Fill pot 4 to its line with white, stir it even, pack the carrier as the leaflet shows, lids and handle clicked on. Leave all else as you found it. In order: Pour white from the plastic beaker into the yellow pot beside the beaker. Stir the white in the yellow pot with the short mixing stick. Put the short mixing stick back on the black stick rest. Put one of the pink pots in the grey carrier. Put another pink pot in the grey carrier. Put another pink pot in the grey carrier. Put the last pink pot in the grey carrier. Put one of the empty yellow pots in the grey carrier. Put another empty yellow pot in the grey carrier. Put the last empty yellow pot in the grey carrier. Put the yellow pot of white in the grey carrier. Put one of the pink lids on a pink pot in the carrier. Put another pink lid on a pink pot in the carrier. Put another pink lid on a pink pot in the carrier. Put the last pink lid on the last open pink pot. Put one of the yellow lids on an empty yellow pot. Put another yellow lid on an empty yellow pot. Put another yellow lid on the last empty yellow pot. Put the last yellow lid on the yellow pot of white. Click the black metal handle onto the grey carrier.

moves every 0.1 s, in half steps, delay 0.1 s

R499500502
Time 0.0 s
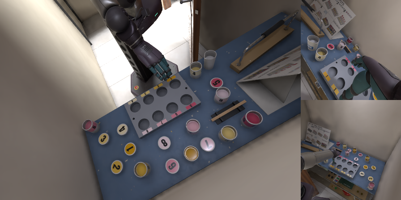C562 R475628344500600500575500434096t515488623i521606624m504606625r487607622l472604602e411525418

R499496502
R499488502e500490500
R500476500e500476500
R500462500e499462497
R500450500e500452500
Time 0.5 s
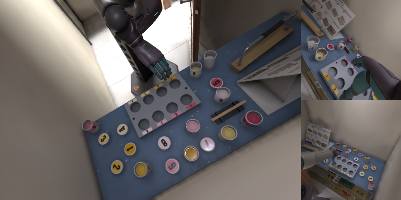C562 R475627344500600500575500434096t515488623i521606624m504606625r487607622l472604602e411523419

R499440502e501446506
R499436502e502444508
R499440502e501446506
R499444502e501448503
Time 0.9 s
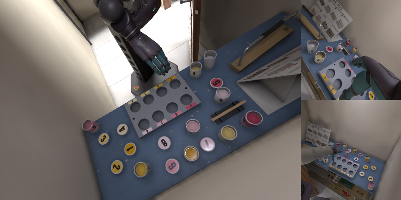C562 R475617344500600500575500434096t515488623i521606624m504606625r487607622l472604602e411515419

R499448502e500448500
R500446500e500448500
R502448501e499448497
R501448503e500448500
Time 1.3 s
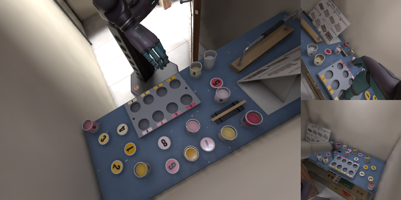C562 R475608344500600500575500434096t515488623i521606624m504606625r487607622l472604602e412506420

R499448502e500448500
R499450502e500448500
R499448502e500448500
R499448502e498448499
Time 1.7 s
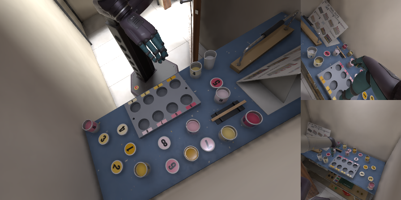C562 R475599344500600500575500434096t515488623i521606624m504606625r487607622l472604602e412497420

R499446502e500448500
R499448502e499448497
R500448500e501448498
R500448500e501448498
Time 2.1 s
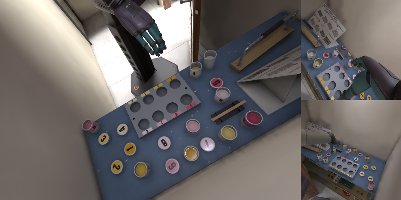C562 R475590344500600500575500434096t515488623i521606624m504606625r487607622l472604602e411488420

R500448500e500448500
R499452502e499450497
R499460502e498452492
R499474502e498466492
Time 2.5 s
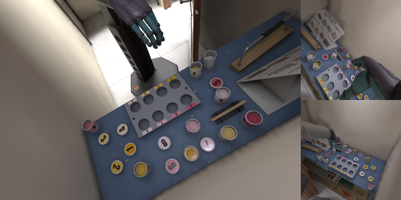C562 R475581344500600500575500434096t515488623i521606624m504606625r487607622l472604602e412479419

hold
hold
hold
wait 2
Ri501500500r500487501l500497502
